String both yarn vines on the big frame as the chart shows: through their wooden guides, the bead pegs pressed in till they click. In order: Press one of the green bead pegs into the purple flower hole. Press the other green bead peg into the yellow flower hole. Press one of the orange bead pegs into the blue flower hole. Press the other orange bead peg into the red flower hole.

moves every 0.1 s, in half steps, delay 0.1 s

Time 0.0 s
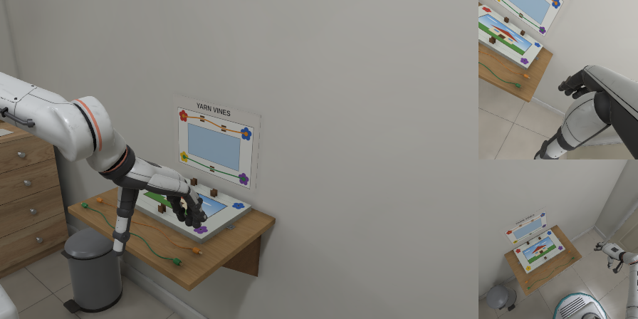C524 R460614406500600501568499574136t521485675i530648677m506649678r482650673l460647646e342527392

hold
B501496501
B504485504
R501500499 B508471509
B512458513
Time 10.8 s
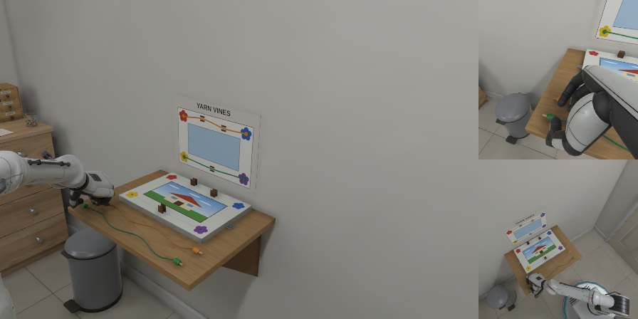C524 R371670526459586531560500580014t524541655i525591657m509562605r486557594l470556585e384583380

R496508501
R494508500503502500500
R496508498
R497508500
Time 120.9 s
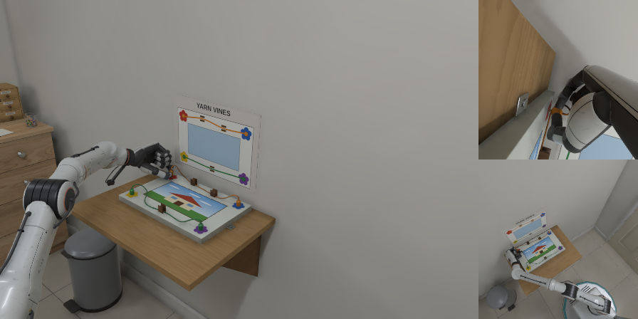C524 R438667585589546502501495600001t525550654i528580656m510564588r486562579l468560572e384623447

R500498497t500503499i500496499
R500496497t500499500i500501500
R500492497t500499500
R500484497t500498499i500501499
R499476499t500498499i500502499
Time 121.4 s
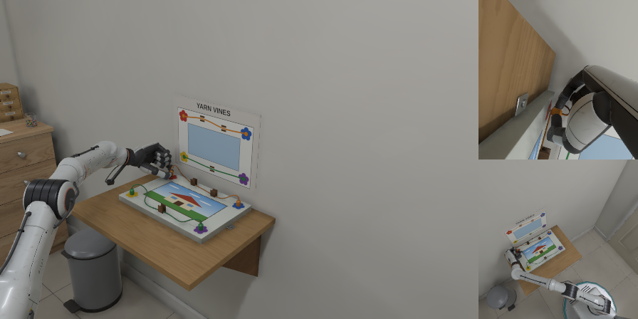C524 R438667585589546501501495600004t525548655i527582657m510564588r486562579l468560572e384623447

R497474500t500497500i500503500
R496480498t500499500i500504500m500499505r500498503l501498503
R499486499i499503500m500499508r500496505
Rt499501500i498502500m500499508r500497509l501497508
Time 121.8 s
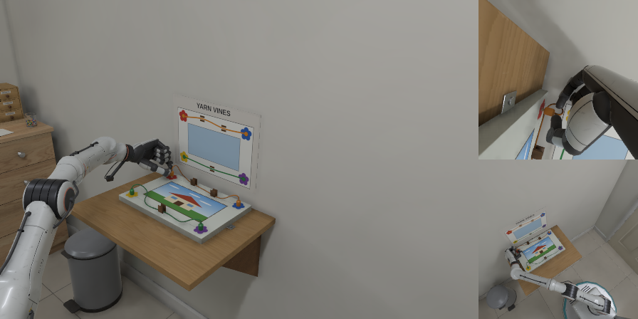C524 R438663585589546502501495600007t525545654i527585657m510563590r486561580l469559573e384623447

R500498497m499500509r500500506l500499505
Rm499500508r500500504l501499503
Rt500503500i500497500m499500507r500499506l501499505
R501498499t500505500i500495500m500500504l501499505
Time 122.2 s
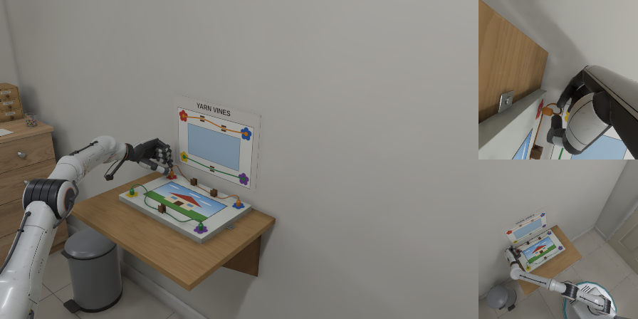C524 R437662585589546501501495600007t524546654i525587657m509562602r486558588l469556580e384623447

R501500499i500495500
Rt500503500i501495500
R500500497t500502500i501495500
R499502499t500503500i501495500
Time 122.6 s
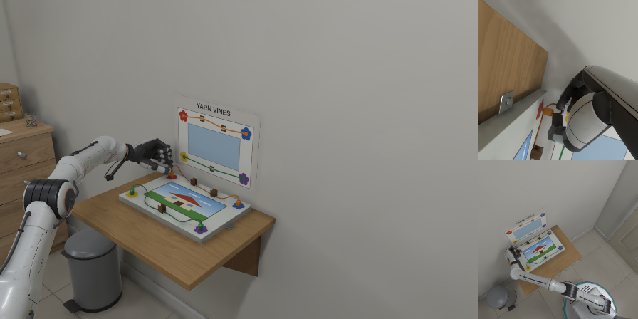C524 R438663585589546501501495600000t524551654i526582657m509562605r486557594l470555584e384623448

R499506499t500498500i500495500
R500506497i500495500
R503508497t501503499i500497498m500500499r500500499l501500499
R503508497m500500497r500500497l501501498
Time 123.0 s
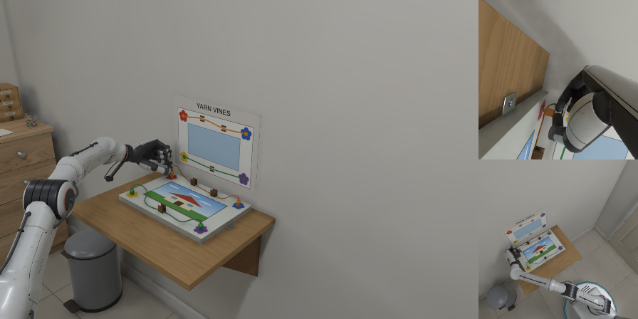C524 R437664585589546502501495600000t524550654i526577658m509562605r486557594l470555584e384623448

R500508497t501507498i501496497m500500497l500501497
R500510497m500500497r500500497
R503512497
hold
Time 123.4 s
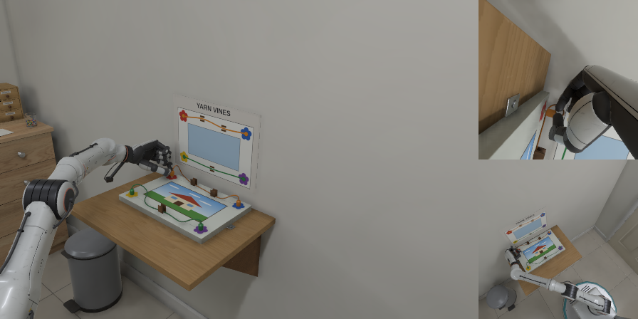C524 R437664585589546502501495600000t523551654i526578657m509562602r486557591l470556582e384623448

R506508497
Rr500501499
Rm500500499l501500499
R504502496t501502500i500497499
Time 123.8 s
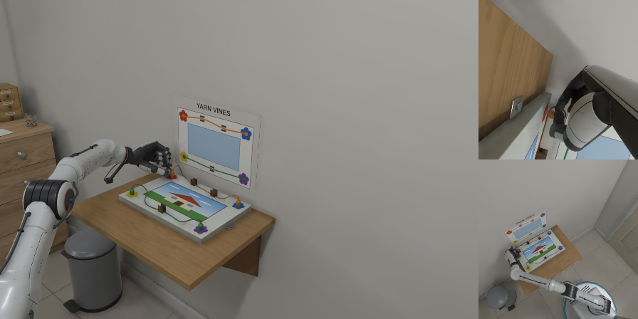C524 R437666586589546502501495600000t524556652i527575655m509562601r486557590l469556581e384624448

Rm500500499r500500499
R500500497t501503500i500496499m500500499l500500499
R499500496t501504499i501495498m500500499r500500498
R500502497t501505499m500500499l500500499
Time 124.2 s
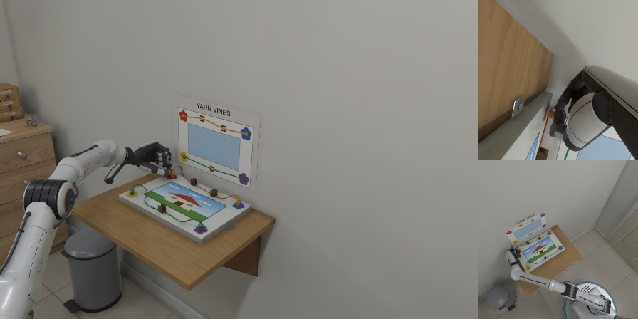C524 R437666585589546502501495600000t524557652i527574655m509562600r486558589l470556580e384624448

R503502497i501494497m500500499r500501499
R503504497t501506498i501493497m500500498r500501499l501501499
Ri501493496
Rt502507498i502492496l500500499
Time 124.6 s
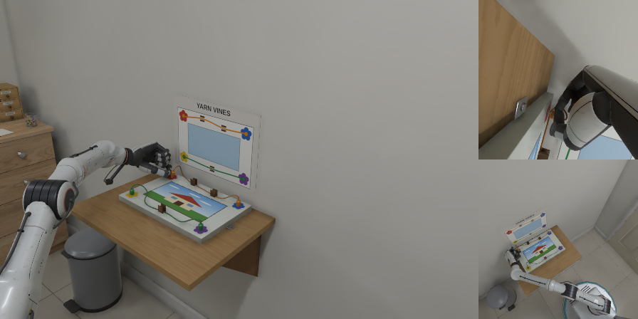C524 R437667585589546502501495600000t524558652i527573655m509562598r486558587l470557579e383624448

Rt502508497r500500499l500500499
Ri502491495m500501499
hold
R500498497498500504500t501503498i500497497m500500501r499500501l501500501
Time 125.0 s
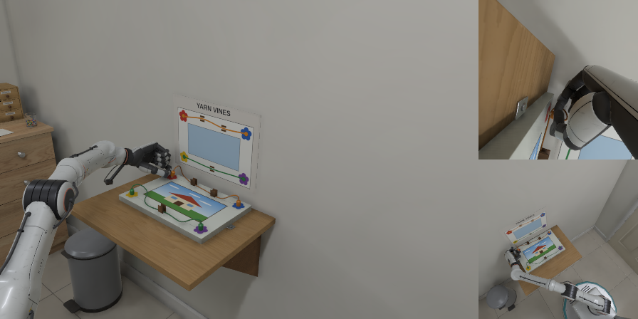C524 R437667585589546502501495600000t524558652i528573656m509562597r486558586l469557578e383624448

R500496497499498511500t500492502i498509500m499499506r500498504l500500502
R502494496501496518500t500485504i498517501m499500508r500497505l500500504
R503494497499496523500t500484504i497516501m500500507r500498505l500499502
R504494496497496524500t500486503i498509501r500500503l500500502
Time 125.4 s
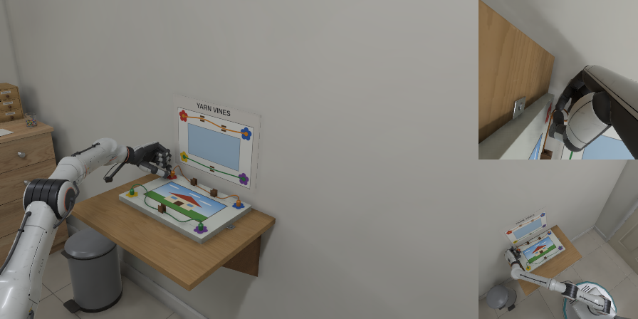C524 R436667585585553502500496600000t525553653i526582656m509562602r486556590l469557580e384622447

R503496497499496523500t500495499r500501502l500500502
R500494497501498516500t500500498r500501502
Rt500502499
Rl501499501
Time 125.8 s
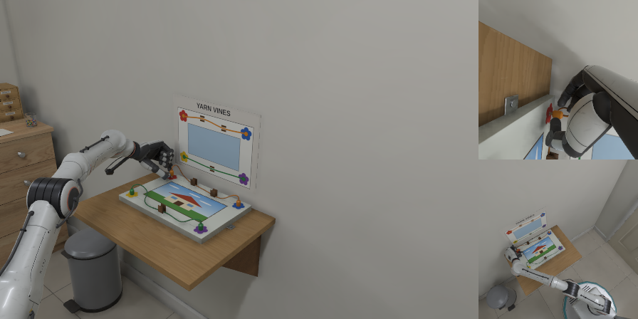C524 R436668585576565503498497600015t524540655i525591656m509562605r486556593l469557583e387621446

hold
Rl501499501
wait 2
R503496497
hold
R500496497
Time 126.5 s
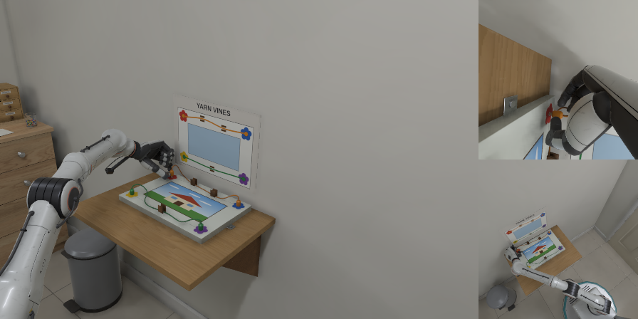C524 R436668585576565503498497600013t525542655i525591656m509562605r486557594l470556584e387621446

hold
hold
R503498497502500493500
R506498497502500487500
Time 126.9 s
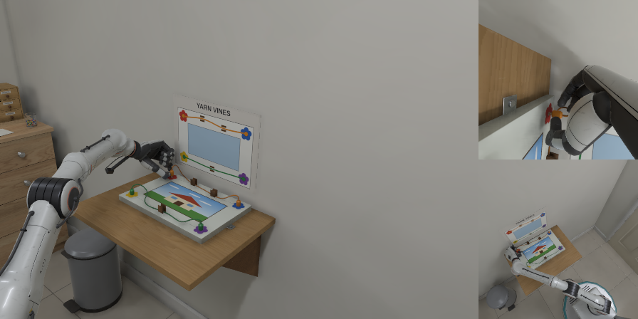C524 R436667585576565504498497600013t525542655i525591656m509562605r486557594l470556584e387621446

R506498497501500486500
R507498496501500486500
R506500495501500486500
R504498496502500487500
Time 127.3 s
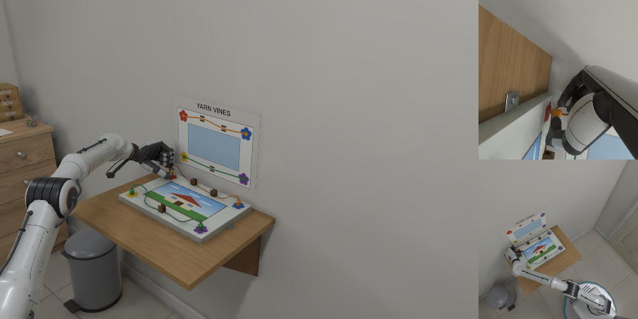C524 R438667585582557504498496600013t525542655i525591656m509562605r486557594l470556584e386621446

R501496499500500492500
hold
R500498497
hold
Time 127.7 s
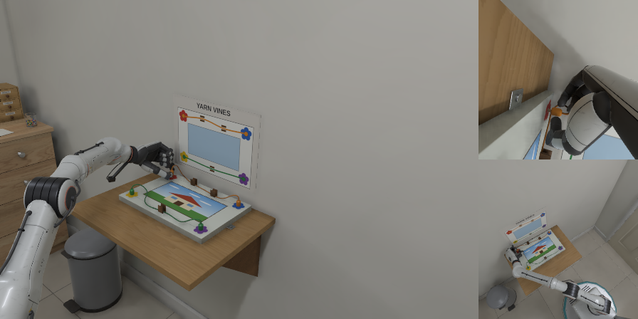C524 R439667585585552504498496600013t525542655i525591656m509562605r486557594l470556584e386621446

Rt500503500i500497500
Rt500505500i501495500
hold
Rt500503500i501495500
Rt500502500i500495500
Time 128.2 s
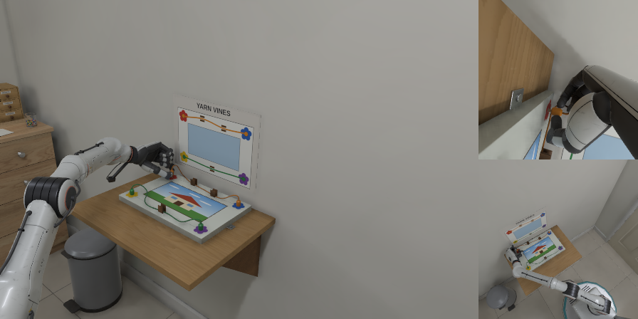C524 R439667585585552504498496600008t525545655i525587657m509562605r486557594l470556584e386621446

Rt500502500i500495500
Rt500503500i500499500
Rt500500499i500498499
Rt500503498i501496498m500500497r500501497l500500498
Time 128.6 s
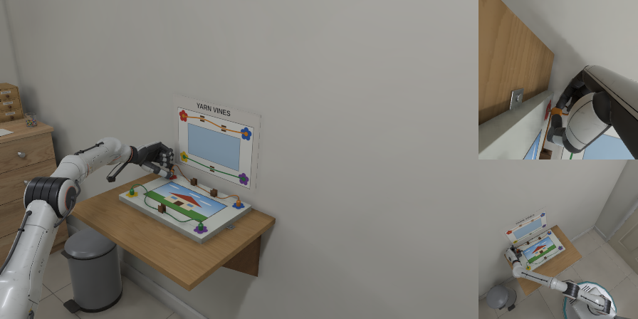C524 R439667585585552504498496600003t525548655i525583657m509562605r486557594l470556584e386621446

Rt500505497i501493496m500499495r500500496l501500496
Ri501494497r500500496
Rt501507498i501493498m500500495r500500496l501501496
Ri501494498m500500495r500500496l501501496
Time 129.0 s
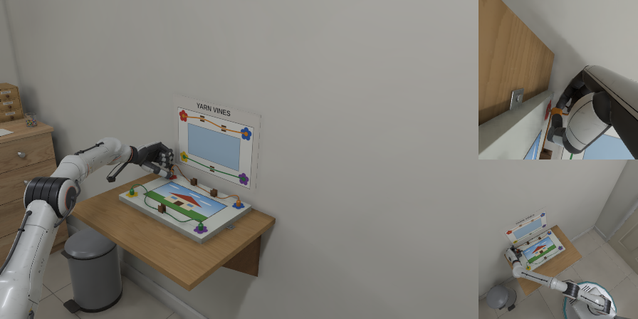C524 R439667585585552504498496600001t525548654i526581656m509561601r486557590l470556581e386621446

Rm500500496r500500496
Rm500500496r500501496l500501497
Rm500500496r499501496l500501497
Rm500500496r499501496l500501497
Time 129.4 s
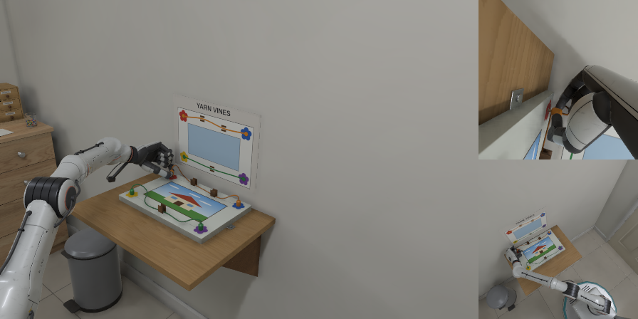C524 R439667585585552504498496600001t525549655i526581657m509561596r486557586l471557577e386621446

Rm500501496r499501497l500501497
hold
Rm500502498r500502498l500501498
hold
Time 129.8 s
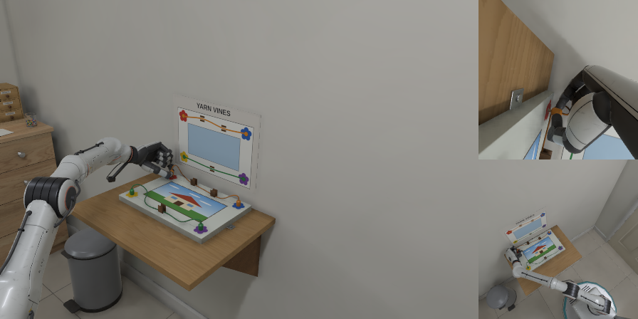C524 R439667585585552504498496600002t525549655i526581657m509563590r486559580l469559572e386621446

Rt501508497i502492496r500502499l500501500
Rt502515493i503485492m500500502r500501501l501500502
R502498496t502521489i504480488m500500501l501500501
Rr499501500
R503500497t502521490i504479488m500500499r499501498l500500499
hold
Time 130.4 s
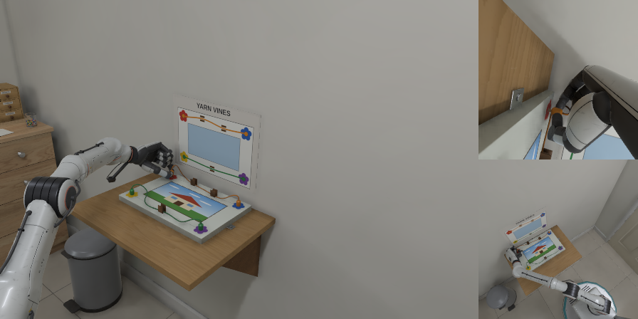C524 R439667585585552504497496600001t525550654i526581656m509563590r486560581l469559573e386621446

R500500497
R500502497
R500504497
hold
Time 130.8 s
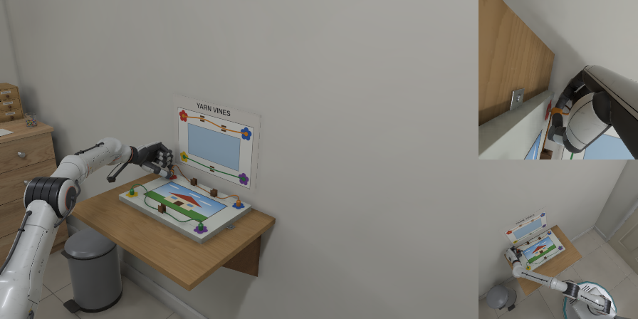C524 R439667585585552504498496600001t524550654i527581656m509563590r485561580l469559572e386621446

R502504496
hold
hold
Rt504522489i504478487m500501499
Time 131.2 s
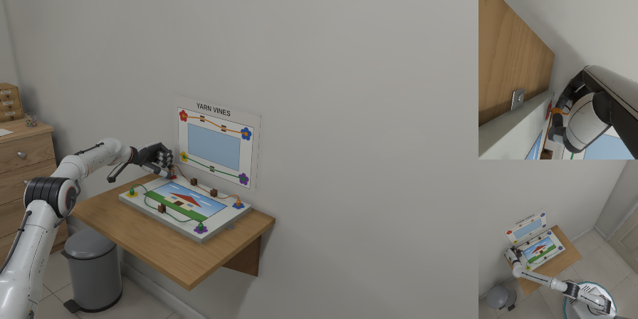C524 R439668585585552504497496600000t524550654i527581656m509563590r485561580l469559572e386621446

R500504497
R500506497
R500508497
R500510497
